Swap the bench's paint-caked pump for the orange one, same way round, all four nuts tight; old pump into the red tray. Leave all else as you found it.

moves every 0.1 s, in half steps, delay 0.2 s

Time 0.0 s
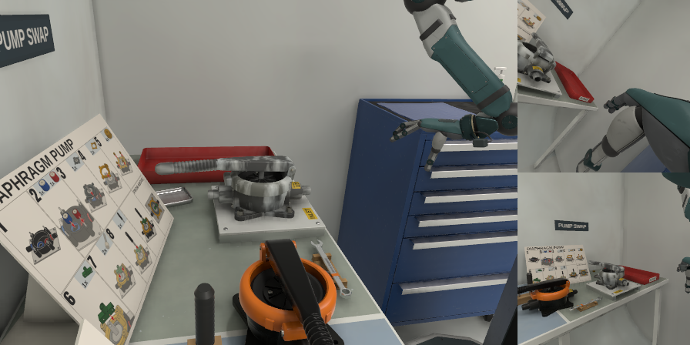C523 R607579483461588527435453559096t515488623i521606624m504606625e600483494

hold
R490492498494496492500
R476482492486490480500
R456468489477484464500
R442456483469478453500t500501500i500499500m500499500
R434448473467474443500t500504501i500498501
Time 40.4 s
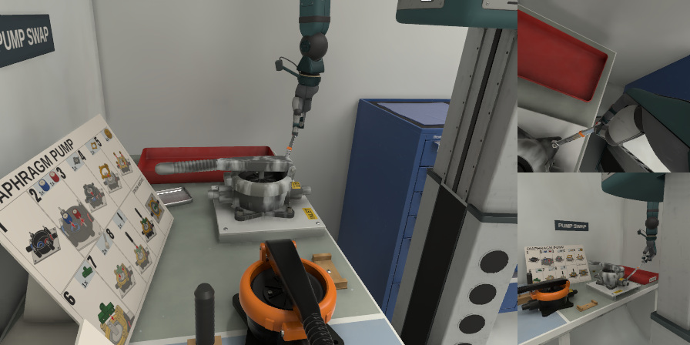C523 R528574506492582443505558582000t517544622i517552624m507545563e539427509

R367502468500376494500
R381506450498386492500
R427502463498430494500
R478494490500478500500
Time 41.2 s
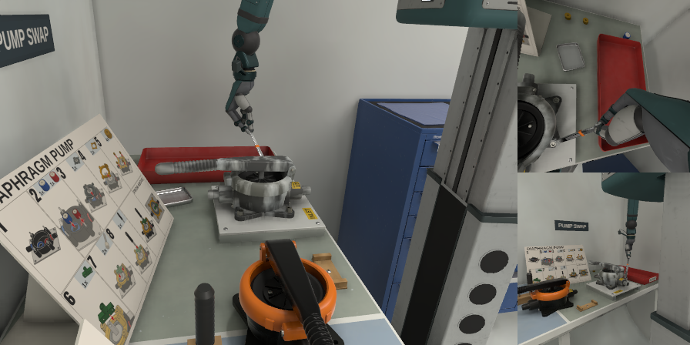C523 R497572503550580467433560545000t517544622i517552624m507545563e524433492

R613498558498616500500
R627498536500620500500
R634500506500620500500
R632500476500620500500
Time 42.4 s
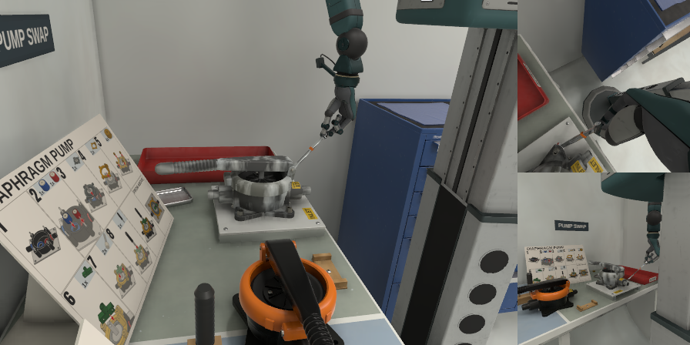C523 R549571490444580478574560531000t517544622i517552624m507545563e540427510

hold
R500500498500500500500
R502502498
hold
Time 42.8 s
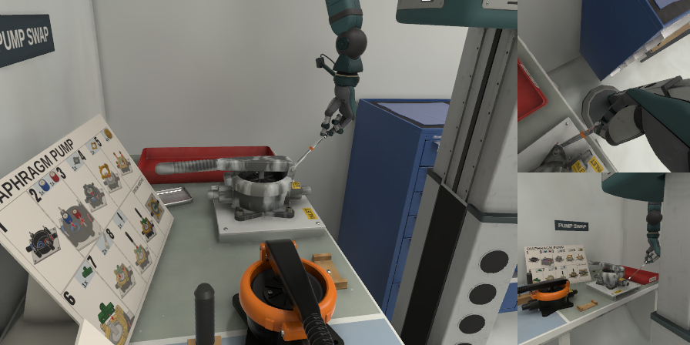C523 R549570490444580477574560530000t517544622i517552624m507545563e540427510

hold
hold
R498514484508500508500
R499526470514500516500
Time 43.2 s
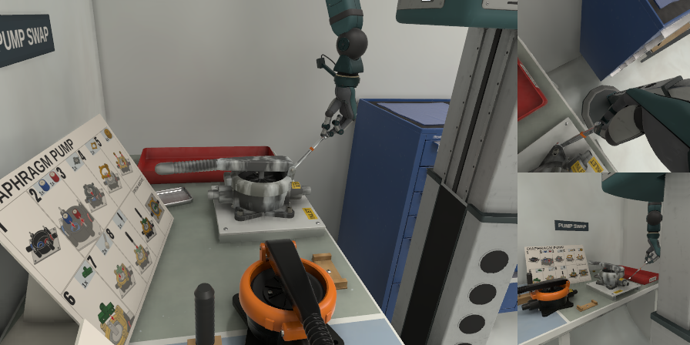C523 R549571490444580477574560530000t517544622i517552624m507545563e540427510

R496528472510500512500
R488520490504494504500
R473506536502456496500
R455496577504412492500
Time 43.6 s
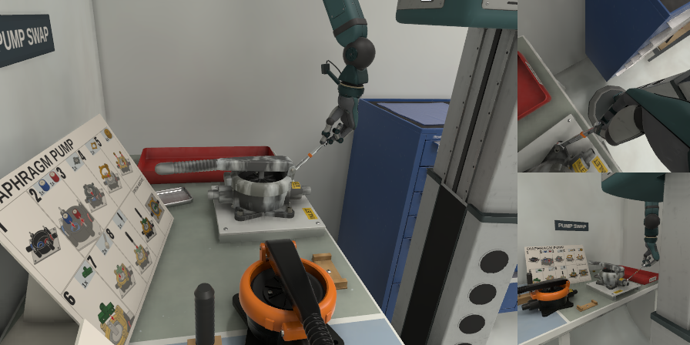C523 R548575486439577482570563534000t517544622i517552624m507545563e535436508

R430494597504386490500
R410496590502378490500
R393494572502376490500
R383496548502376492500
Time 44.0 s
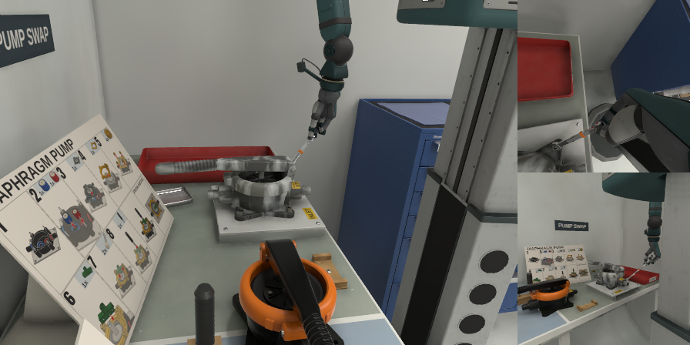C523 R541575498458580457547559566000t517544622i517552624m507545563e540430511

R372498522502376494500
R368498498502376496500
R365502470500376494500
R379506450498384492500
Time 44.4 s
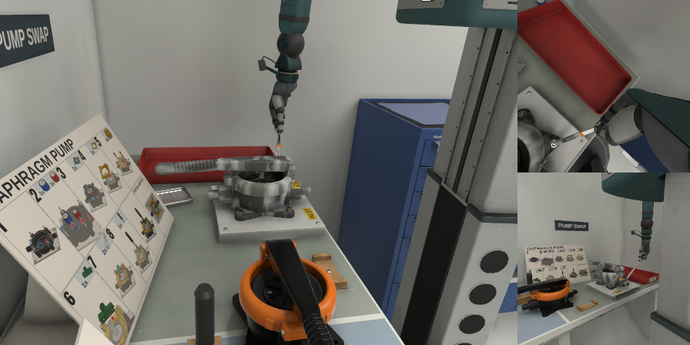C523 R516574508517582445473558577000t517544622i517552624m507545563e535428505

R425504459498426494500
R474498486500474498500
R496486508500500502500
R496478518500508502500
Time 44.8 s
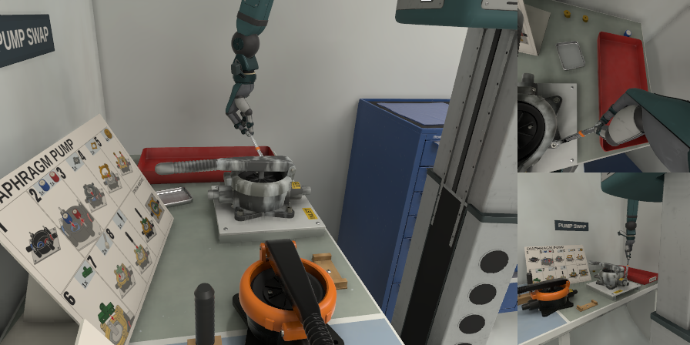C523 R497575502551579467434561544000t517544622i517552624m507545563e523434492

R523482540500544500500
R569488557500588500500
R609494558500614500500
R629496538500620500500
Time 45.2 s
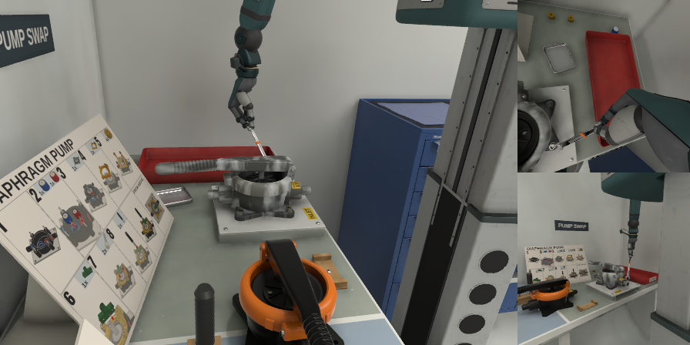C523 R500571507542580457444560557000t517544622i517552624m507545563e525432495

R636500508500620500500
R636502478500620500500
R631502450500620500500
R621502426498620500500
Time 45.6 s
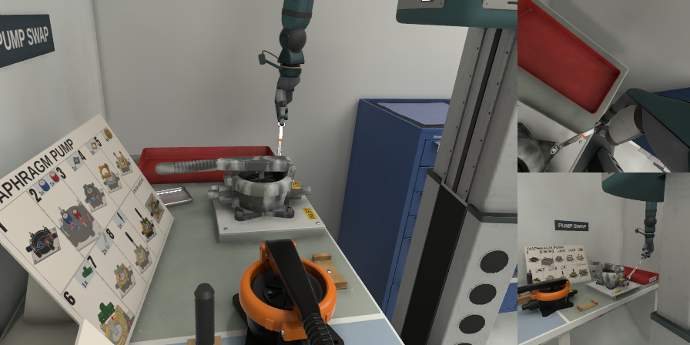C523 R524571512495580440506560580000t516544622i517552624m507545563e538425508

R604502402498620500500
R580502387498614500500
R547500415498578500500
R517500464500532500500
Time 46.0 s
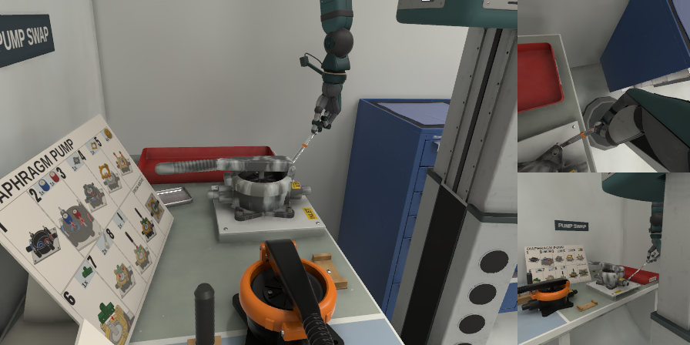C523 R544571500455580460559560554000t516544622i517552624m507545563e544424513

hold
hold
R498498502498500498500
hold
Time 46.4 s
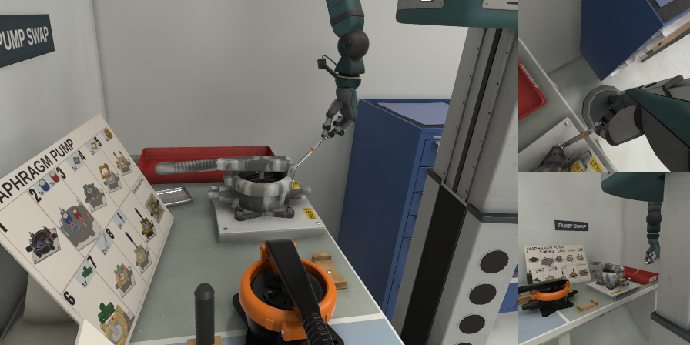C523 R550571490444580478574560530000t516544622i517552624m507545563e540428510

R498506492504500504500
R500518480510500512500
R498524472512502514500
R492522478
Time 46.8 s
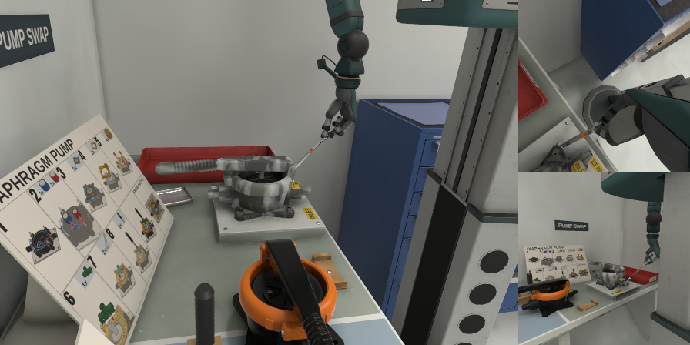C523 R549572489443579479573561531000t516544622i517552624m507545563e539429510

R484516506504480502500
R465502557504434494500
R444492591502398490500
R422490597502382488500
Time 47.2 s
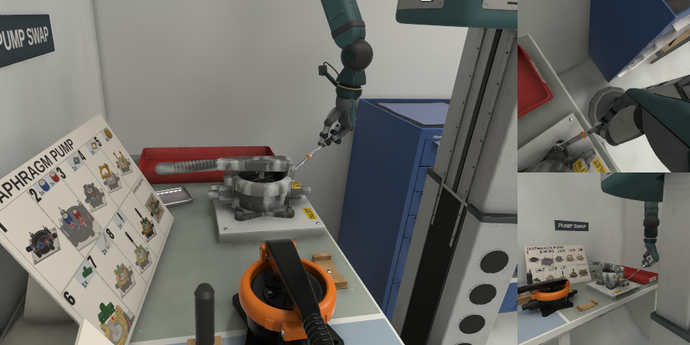C523 R547576488442578477567562541000t516544622i517552624m507545563e535437508

R405494584500378490500
R389496564500376492500
R381496540502378494500
R372496514502378496500
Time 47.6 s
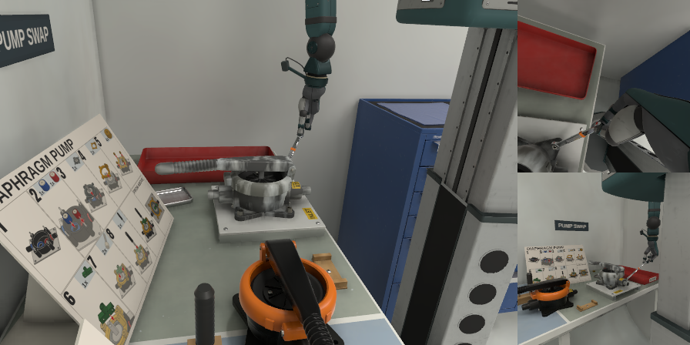C523 R534575504476581447526558577000t516544622i517552624m507545563e540427510

R366500488500376496500
R367504460498376494500
R395504450498396496500
R445498469500446498500
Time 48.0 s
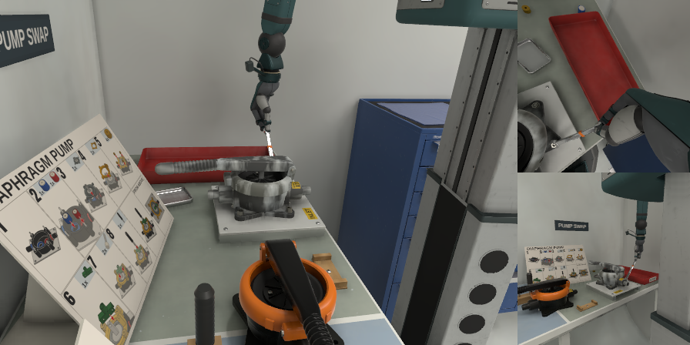C523 R507574507535581452452559565000t516544622i517552624m507545563e530430501

R486490496500488502500
R496482512
R502480526500520500500
R539484547500562500500
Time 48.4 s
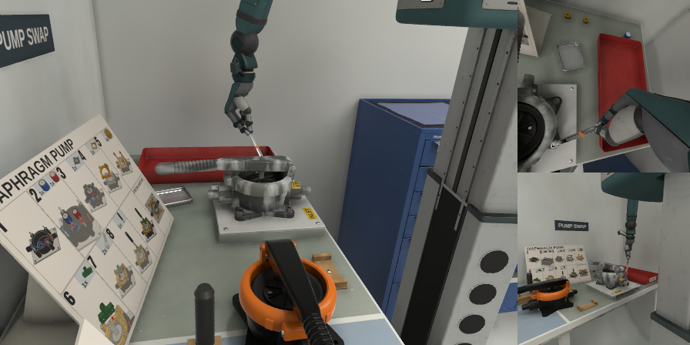C523 R497573502550580466434560545000t516544622i517552624m507545563e523434492

R587492560500602500500
R623498552498618500500
R635500528498620500500
R636500496500620500500
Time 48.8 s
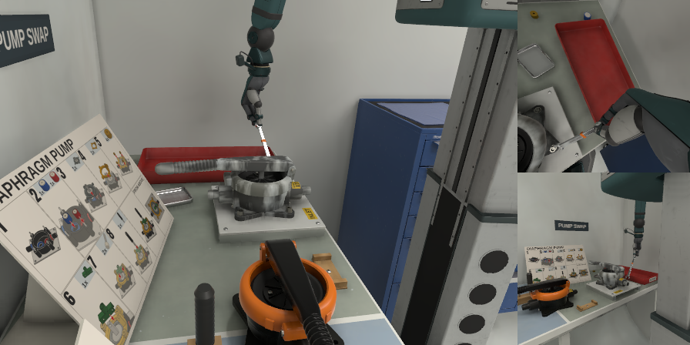C523 R507571511527580447464560571000t516544622i517552624m507545563e529430500

R633500466500620500500
R629502442498620500500
R619502414498622500500
R598502392498620500500t504526486
